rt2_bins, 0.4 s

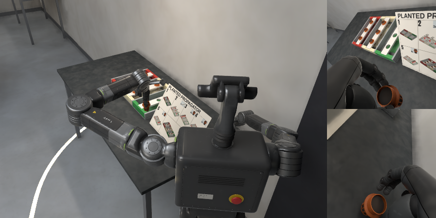R 638 -145 46, 0 0 -100, 87 50 0, 52, tips 15 13 125, 24 80 125, 7 80 125, -10 40 66, -21 39 60. L 473 327 356, 0 0 -100, -99 -13 0, 30, tips 15 -22 125, 24 -67 125, 6 -68 125, -10 -43 56, -22 -42 51. Base. Camera -676 130 1157, 81 7 -59, 10 -100 1

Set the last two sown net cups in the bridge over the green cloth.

0 128 128 128 128 128 128 142 128 132 128 128 124 128 128 124 127 128 128 128 128 128 128 128 128 128 128 128 128 215 128 128 128 128 128 128 128 128 128 128 128 128 128 128 128 128 128 128
